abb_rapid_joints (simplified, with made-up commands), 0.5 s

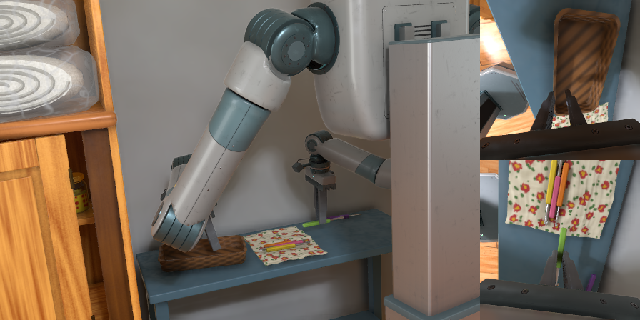R joints 17 6 -19 94 10 -105 119, 558 -175 62, 6 -2 -100, 98 -17 6, 13. L joints 18 28 -27 99 44 -88 107, 551 215 78, 11 -27 -95, 97 -18 17, 26. Torso joints 929. Base. Camera -785 769 650, 87 -43 -22, -46 -89 -8
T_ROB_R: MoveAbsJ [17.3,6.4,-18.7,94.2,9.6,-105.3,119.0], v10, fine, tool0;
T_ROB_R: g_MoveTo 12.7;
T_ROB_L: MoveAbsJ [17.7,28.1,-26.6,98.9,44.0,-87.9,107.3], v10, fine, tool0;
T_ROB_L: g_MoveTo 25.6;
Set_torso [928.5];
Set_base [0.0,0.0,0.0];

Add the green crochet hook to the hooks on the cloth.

T_ROB_R: MoveAbsJ [20.6,-6.0,-25.6,84.3,1.6,-102.8,128.2], v300, fine, tool0;
T_ROB_R: g_MoveTo 0.3;
Set_base [0.2,0.0,0.0];
